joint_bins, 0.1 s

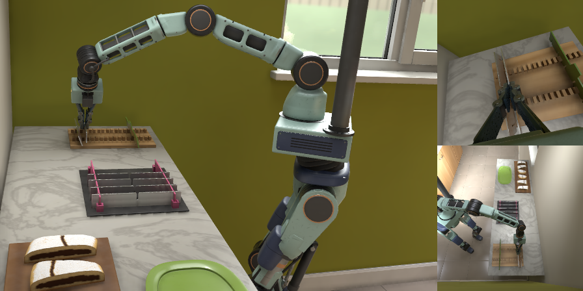R joints -10 65 10 54 133 -61 -82, 747 39 63, 26 -46 -85, -87 -49 0, 2. Torso joints 404. Camera -32 1671 567, 18 -94 -30, -97 -21 8

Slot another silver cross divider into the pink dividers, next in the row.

128 123 130 129 128 124 126 0 128
